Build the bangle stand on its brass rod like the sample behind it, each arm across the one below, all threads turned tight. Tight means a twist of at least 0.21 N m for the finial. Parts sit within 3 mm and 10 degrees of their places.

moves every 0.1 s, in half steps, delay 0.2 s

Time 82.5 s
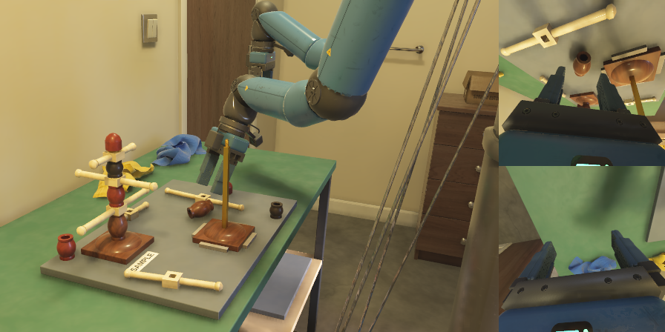C519 R510570598500600500467500406094e561535542 L480604499466591476556500417055e536537442

L484546488502498500500
L488532490
L494518496500500500460
L496508498500502500460
L498504500500500500460
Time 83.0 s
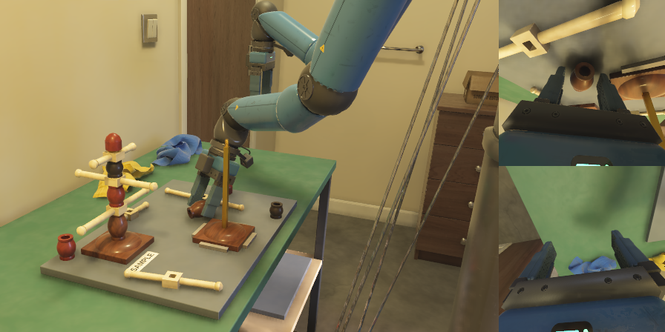C519 R510570598500600500467500406094e561535542 L475617495466591476557500418055e533535444

L500502498500500500460
L500500500500500500464
hold
hold
hold
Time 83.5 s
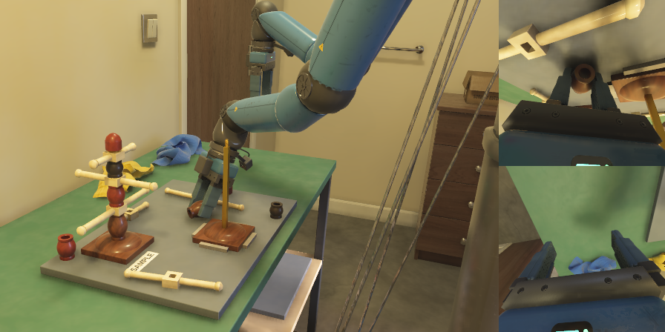C519 R510570598500600500467500406094e561535542 L475618495466591476557500418035e533535445

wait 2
L504484500502500500500
L506468502504498496500
L508452502508494488500
L510442500514488480500
L510440498519486474500
L508442498521486474500
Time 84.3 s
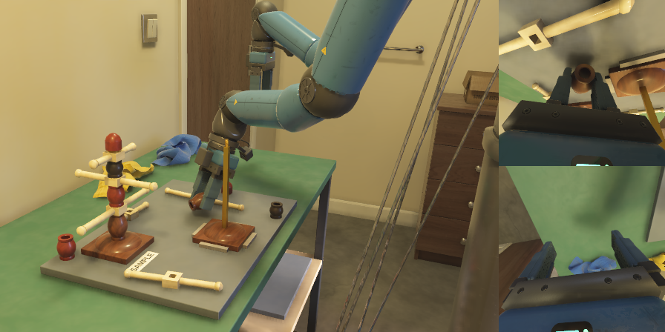C519 R510570598500600500467500406094e561535542 L476612496471593479559500419035e534536442

L508446496521484474500
L508448494521484474500
L508452492523486477500
L510454490525486477500
L512454488525486477500
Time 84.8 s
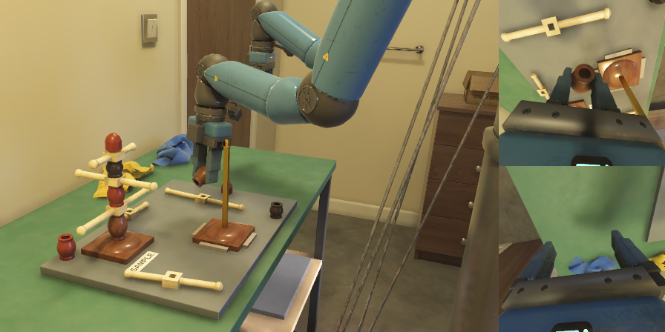C519 R510570598500600500467500406094e561535542 L479596495496600496570500428035e532538435

L512456486525486479500
L512458484525484479500
L512456484525484479500
L512458484526486481500
L512458484526486481500
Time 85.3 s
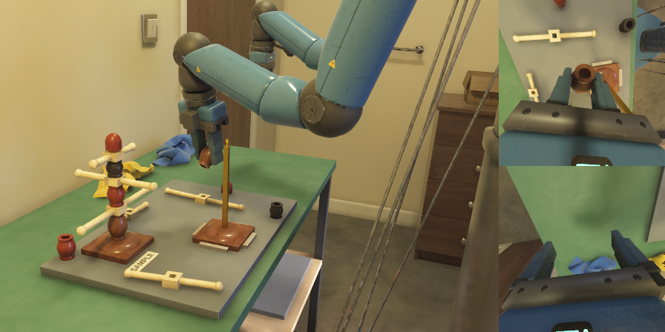C519 R510570598500600500467500406094e561535542 L482583491515597520579501439035e532540428

L514456482528486481500
L514454482528486483500
L515456478528486485500
L515456476528486485500
L515458472528486485500
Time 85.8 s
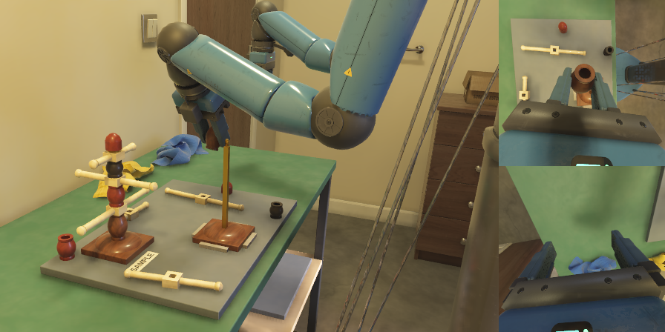C519 R510570598500600500467500406094e561535542 L485573487526586545586500449035e536543419

L517462468528486487500
L519470464526488489500
L519480462522490491500
L515494468518492492500
L511504476512494494500
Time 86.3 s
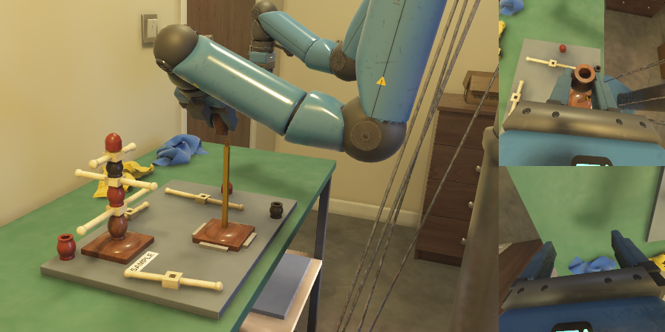C519 R510570598500600500467500406094e561535542 L490561479529564571593501462035e545545412

L504504488506496496500
hold
L500500500
hold
L500500500
